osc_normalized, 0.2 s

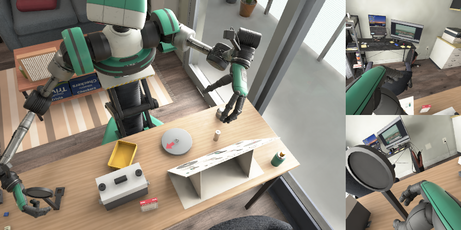R 514 -496 81, 31 84 -44, 94 -35 1, 37, tips 15 21 125, 23 73 126, 6 73 126, -10 40 67, -21 39 59. L 609 123 510, -2 -69 -72, -100 3 0, 96, tips 15 12 123, 21 -106 124, 4 -106 125, -13 -107 122, -28 -104 102. Base. Camera 989 -225 1109, -53 28 -80, 42 91 4

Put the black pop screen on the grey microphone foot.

[0.005, 0.009, 0.002, 0.000, 0.000, 0.000, 0.21, 0.000, 0.000, 0.000, 0.000, 0.000, 0.000, 0.000, 0.000, 0.000, 0.000, 0.000, 0.000, 0.000, 0.000, 0.000, 0.000, 0.000, 0.000, 0.000, 0.000, 0.000, -1.00, 0.000, 0.000, 0.000, 0.000, 0.000, 0.000, 0.000, 0.000, 0.000, 0.000, 0.000, 0.000, 0.000, 0.000, 0.000, 0.000, 0.000, 0.000]
